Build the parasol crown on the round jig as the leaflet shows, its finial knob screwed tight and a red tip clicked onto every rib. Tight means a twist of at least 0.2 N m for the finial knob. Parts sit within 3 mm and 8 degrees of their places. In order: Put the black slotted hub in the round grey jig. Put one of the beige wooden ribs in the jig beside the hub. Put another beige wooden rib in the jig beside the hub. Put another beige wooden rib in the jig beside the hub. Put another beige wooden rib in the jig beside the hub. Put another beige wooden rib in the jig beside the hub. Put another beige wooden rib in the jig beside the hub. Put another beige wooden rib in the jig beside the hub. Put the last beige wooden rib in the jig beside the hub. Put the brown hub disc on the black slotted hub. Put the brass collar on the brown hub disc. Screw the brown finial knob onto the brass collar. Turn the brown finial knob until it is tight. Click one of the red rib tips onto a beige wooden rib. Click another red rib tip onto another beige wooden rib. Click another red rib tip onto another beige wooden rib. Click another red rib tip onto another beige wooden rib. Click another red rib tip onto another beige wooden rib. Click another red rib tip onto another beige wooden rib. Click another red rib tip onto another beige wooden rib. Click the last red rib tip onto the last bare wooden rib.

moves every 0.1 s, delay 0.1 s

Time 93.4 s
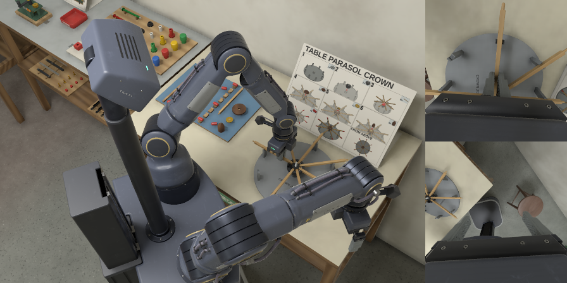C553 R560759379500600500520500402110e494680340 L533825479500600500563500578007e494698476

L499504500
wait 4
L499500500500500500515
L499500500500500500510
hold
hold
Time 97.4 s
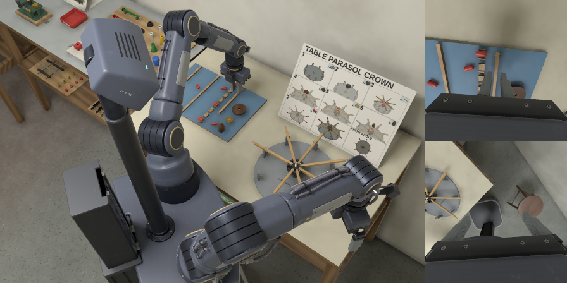C553 R559759379500600500520500402110e494680340 L496829565500600500579500439017e457713527

L499508499
L499517499
L499519499
L500513499
L500506499
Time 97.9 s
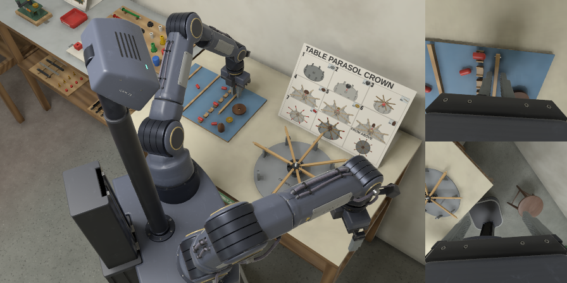C553 R559759379500600500520500402110e494680340 L496835565500600500579500439017e459718529

hold
L499499499
L499499499500500500483
hold
hold
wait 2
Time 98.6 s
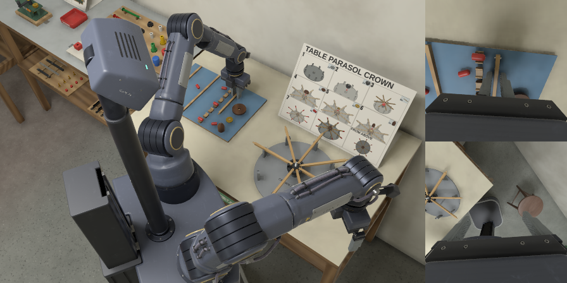C553 R559758379500600500520500402110e494680340 L496836565500600500579500439008e459718529

hold
hold
hold
L500486498
L501472496500501500500e491483491
L505458485500504499500
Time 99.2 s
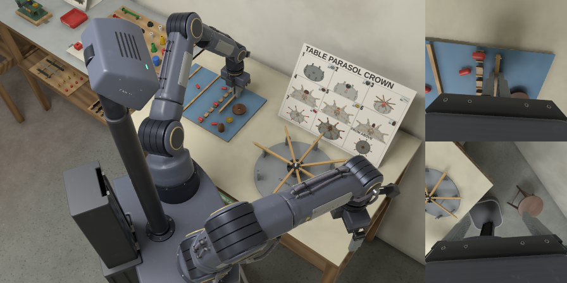C553 R559759379500600500520500402110e494680340 L496831565500600500579500439007e458715527

L509455472500508500500
L517461457500511500500
L520474446500512501500
L522487439500514500500
L522495438499515500500
